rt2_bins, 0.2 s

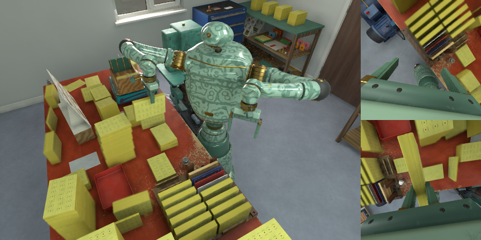R 376 -259 433, 6 -4 -100, -59 -81 0, 24. L 407 244 413, 24 0 -97, 1 -100 0, 110. Base. Camera 1155 315 1156, -65 -34 -68, -42 90 -4

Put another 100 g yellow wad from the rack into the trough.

0 128 128 128 128 128 128 205 128 128 128 128 128 128 0 103 115 114
